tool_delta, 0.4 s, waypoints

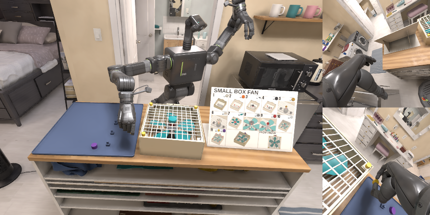R -119 531 603, 0 100 -1, 16 -1 -99, 5, tips 18 32 107, 18 59 108, 7 45 65, -10 42 57, -22 41 52. L 505 198 1161, 0 100 0, -39 0 92, 96, tips 15 12 123, 21 -106 124, 4 -106 125, -13 -107 122, -28 -104 102. Base. Camera 640, 2 55 84, 100 -3 0

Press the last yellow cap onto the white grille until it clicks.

R587528448500500500495t500503498i501496498m500500500r500500500l501499501 L500499500500500500500 B500500500
